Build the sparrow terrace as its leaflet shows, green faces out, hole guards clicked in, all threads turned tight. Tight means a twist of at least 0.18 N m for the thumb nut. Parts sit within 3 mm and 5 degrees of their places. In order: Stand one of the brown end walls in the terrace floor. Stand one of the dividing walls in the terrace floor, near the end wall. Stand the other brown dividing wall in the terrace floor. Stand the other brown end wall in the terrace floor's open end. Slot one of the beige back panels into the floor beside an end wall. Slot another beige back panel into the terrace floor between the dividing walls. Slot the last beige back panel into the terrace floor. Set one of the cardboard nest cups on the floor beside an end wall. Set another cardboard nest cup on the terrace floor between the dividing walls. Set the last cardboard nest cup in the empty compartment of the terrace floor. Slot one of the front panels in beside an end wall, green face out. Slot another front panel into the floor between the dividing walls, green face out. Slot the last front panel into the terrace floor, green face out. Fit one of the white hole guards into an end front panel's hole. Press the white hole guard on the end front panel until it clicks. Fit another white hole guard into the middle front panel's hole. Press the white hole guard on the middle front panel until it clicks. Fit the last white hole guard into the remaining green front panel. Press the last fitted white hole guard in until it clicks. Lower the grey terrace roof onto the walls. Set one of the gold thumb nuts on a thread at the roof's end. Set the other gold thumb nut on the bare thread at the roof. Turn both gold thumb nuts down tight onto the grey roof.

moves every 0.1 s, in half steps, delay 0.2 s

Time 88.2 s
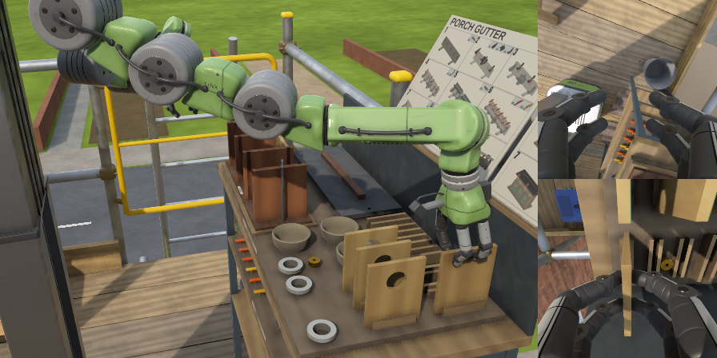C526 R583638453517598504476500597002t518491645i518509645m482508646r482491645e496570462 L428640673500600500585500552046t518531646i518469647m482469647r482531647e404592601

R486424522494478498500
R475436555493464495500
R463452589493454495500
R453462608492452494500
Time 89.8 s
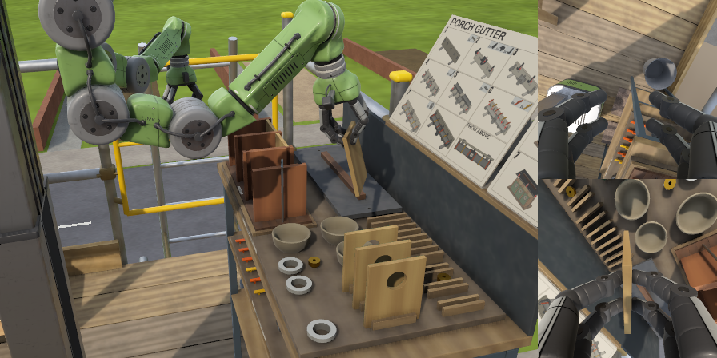C526 R537605519528595514406524524002t518491645i518509645m482508646r482491645e461589488 L428641674500600500585500552046t518531646i518469647m482469647r482531647e404592601

R405478584501458492500
R404484579501460492500
R409490573503462493500
R426496558502470496500
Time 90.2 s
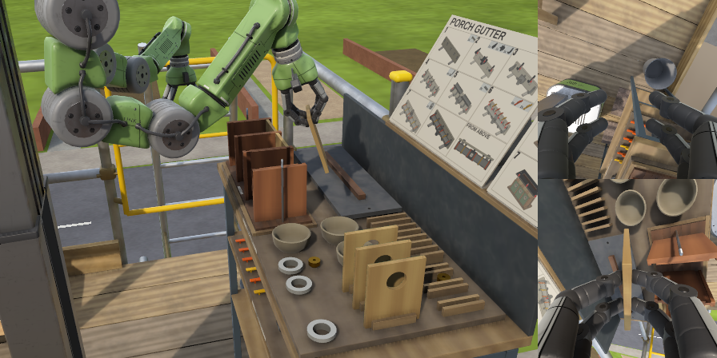C526 R517600538530593522405531496002t518491645i518509645m482508646r482491645e450590491 L428641674500600500585500552046t518531646i518469647m482469647r482531647e404592601

R446502541501478498500
R472504521502488501500
Rt501534475
hold
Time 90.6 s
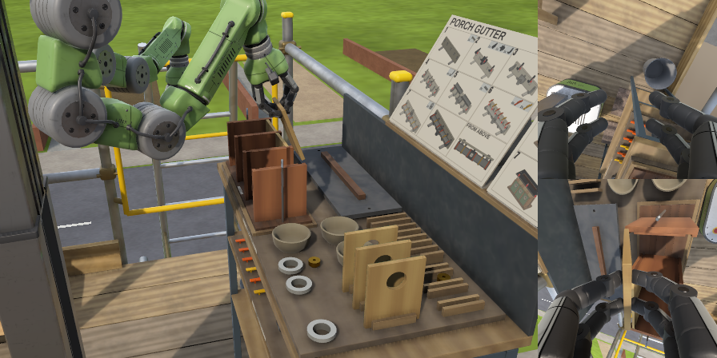C526 R503600549528592528409535478002t518491645i518509645m482508646r482491645e442592492 L427641674500600500585500552046t518531646i518469647m482469647r482531647e404592601

hold
R497498497
hold
R497498497
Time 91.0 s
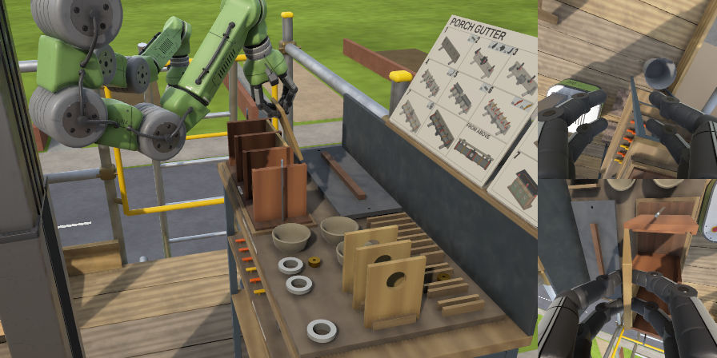C526 R503600550527592529409534478002t519491645i518509645m482508646r482491645e442592492 L428641674500600500585500552046t518531646i518469647m482469647r482531647e404592601

R498498495
hold
hold
hold
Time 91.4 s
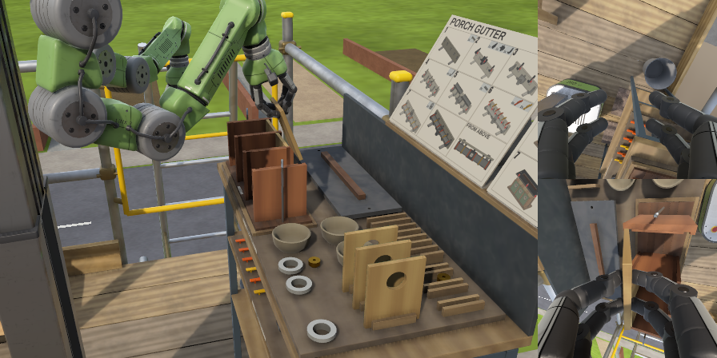C526 R503600549527592529409534478002t519491645i518509645m482508646r482491645e442592492 L427641674500600500585500552046t518531646i518469647m482469647r482531647e404592601

R497498497504496502500
R494498498507492503500
R495502496
R498508495
R497510497
